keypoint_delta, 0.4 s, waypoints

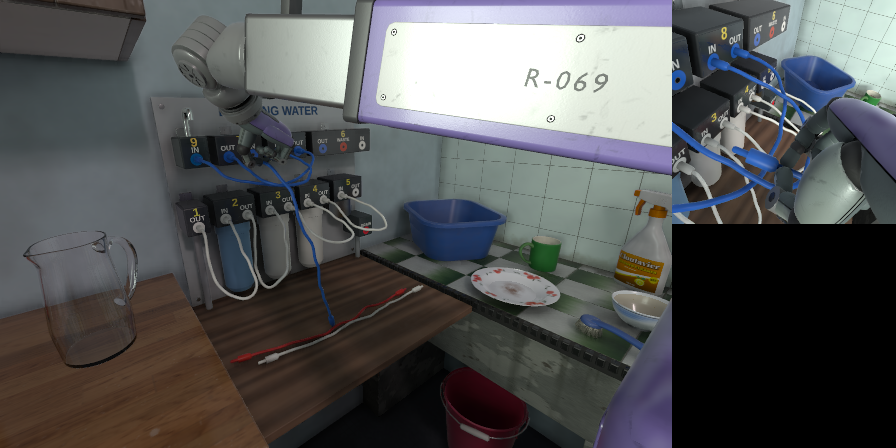R -143 78 606, -28 88 37, 75 -3 66, 0, tips 19 40 103, 19 55 104, 7 32 69, -8 28 64, -17 31 56. Base. Camera 462, -1 31 95, 100 3 0

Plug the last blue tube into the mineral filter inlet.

R481494598506504492516505494t503523482i506478479m500500499r500500499l501499502 B500500500
